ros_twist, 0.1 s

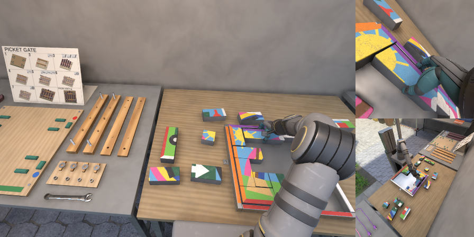R 556 -198 38, 0 0 -100, 100 0 0, 52, tips 13 8 105, 18 73 106, 3 73 106. Base. Camera 22 163 669, 70 5 -71, 7 -100 0

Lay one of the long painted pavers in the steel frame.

twist: {linear: {x: 0.003, y: 0.000, z: -0.013}, angular: {x: 0.00, y: 0.00, z: 0.00}}
gripper: {position: 0.037}
thumb: {thumb_x: -0.006, thumb_y: -0.098, thumb_z: 0.051}
index: {index_x: -0.001, index_y: 0.070, index_z: 0.020}
middle: {middle_x: 0.000, middle_y: 0.039, middle_z: 0.011}
cmd_vel: {linear: {x: 0.000, y: 0.000}, angular: {z: 0.00}}
